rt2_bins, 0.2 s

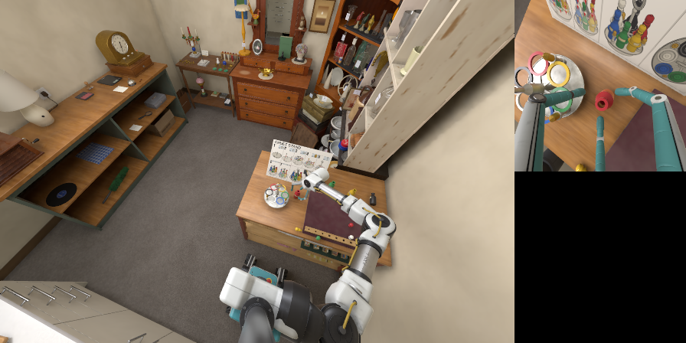R 652 -43 880, 4 26 -96, 8 -96 -26, 67, tips 0 -40 199, 34 20 200, -35 20 200. Base. Camera 46 18 1972, 51 20 -84, 37 -93 -1

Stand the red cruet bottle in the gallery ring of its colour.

0 128 128 129 102 132 139 157 128 128 128 128 128 128 128 128 128 128 128 128
